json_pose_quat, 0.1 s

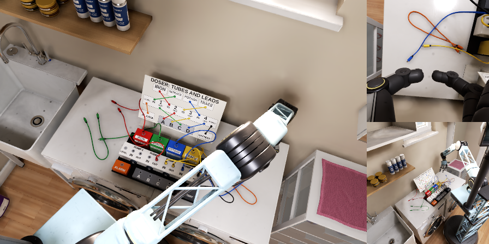R 816 -145 208, -22 -4 -97, -42 91 6, 14, tips 0 -20 158, 30 125 157, 0 18 160, -30 125 156. Base. Camera 169 -161 1401, 39 28 -88, 64 -76 5
{"arm": {"position": [0.816, -0.145, 0.208], "rotation": [0.112, 0.216, -0.970, -0.006], "gripper": 0.014, "thumb": [0.000, -0.020, 0.158], "index": [0.030, 0.125, 0.157], "middle": [0.000, 0.018, 0.160], "ring": [-0.030, 0.125, 0.156]}, "base": [0.000, 0.000, 0.000]}

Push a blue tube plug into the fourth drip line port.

{"arm": {"position": [0.821, -0.173, 0.155], "rotation": [0.059, 0.099, -0.993, -0.030], "middle": [0.000, 0.017, 0.160], "ring": [-0.030, 0.124, 0.157]}, "base": [0.000, 0.000, -0.001]}
